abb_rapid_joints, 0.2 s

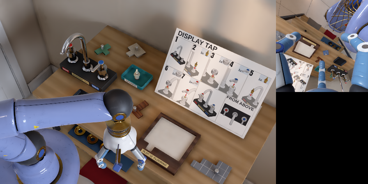R joints -7 -24 -58 110 -20 84 -136, 164 -288 313, 0 0 -100, 0 100 0, 102, tips 0 -62 147, 49 29 147, -49 29 147. Torso joints 489. Base. Camera -199 -572 1212, 51 32 -79, 53 -85 0
MoveAbsJ [-7.0,-23.7,-57.5,109.9,-20.0,83.7,-135.8], vmax, fine, tool0;
g_MoveTo 101.7;
Set_thumb [0.0,-62.3,147.0];
Set_index [49.5,28.6,147.0];
Set_middle [-49.4,28.6,147.0];
Set_torso [489.0];
Set_base [0.0,0.0,0.0];

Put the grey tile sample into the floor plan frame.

MoveAbsJ [-4.1,-20.6,-54.7,107.7,-19.3,83.1,-134.2], vmax, fine, tool0;
g_MoveTo 83.8;
Set_thumb [0.0,-54.2,147.0];
Set_index [39.5,22.6,147.0];
Set_middle [-39.9,22.6,147.0];
Set_base [0.2,-0.3,0.0];
